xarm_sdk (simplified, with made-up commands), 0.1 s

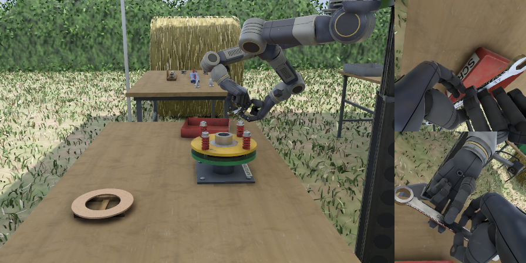R 440 -73 109, -6 2 -100, -98 21 7, 5, tips 17 33 107, 18 60 109, 6 45 63, -11 43 56, -22 42 51. L 431 -105 114, 98 -19 -3, 2 -4 100, 23, tips 15 -27 124, 21 -66 126, 4 -66 125, -10 -37 59, -21 -37 54. Base. Camera 225 1288 424, 27 -92 -28, -96 -28 -1
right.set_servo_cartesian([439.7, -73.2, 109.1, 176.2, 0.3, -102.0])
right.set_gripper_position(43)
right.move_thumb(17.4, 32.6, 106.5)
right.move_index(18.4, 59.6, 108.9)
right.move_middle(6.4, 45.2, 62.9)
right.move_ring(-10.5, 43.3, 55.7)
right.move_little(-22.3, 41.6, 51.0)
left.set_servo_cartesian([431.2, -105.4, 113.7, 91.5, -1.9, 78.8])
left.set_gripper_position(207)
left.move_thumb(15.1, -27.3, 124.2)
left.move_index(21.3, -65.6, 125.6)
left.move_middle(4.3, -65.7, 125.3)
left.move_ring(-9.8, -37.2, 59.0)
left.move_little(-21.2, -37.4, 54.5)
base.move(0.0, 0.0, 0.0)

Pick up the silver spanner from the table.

right.set_servo_cartesian([439.9, -73.2, 109.5, 176.2, 0.3, -102.0])
right.set_gripper_position(0)
right.move_thumb(18.1, 39.5, 102.6)
right.move_index(19.9, 50.6, 104.0)
right.move_middle(6.5, 45.3, 63.0)
right.move_ring(-10.7, 43.6, 55.4)
right.move_little(-21.6, 41.7, 51.7)
left.set_servo_cartesian([431.3, -105.1, 113.6, 91.5, -2.0, 78.8])
left.set_gripper_position(96)
left.move_thumb(15.2, -38.3, 124.2)
left.move_index(21.3, -58.6, 125.6)
left.move_middle(3.3, -58.7, 126.3)
left.move_ring(-10.1, -36.7, 59.6)
left.move_little(-20.6, -37.1, 54.8)
base.move(0.1, 0.1, 0.0)
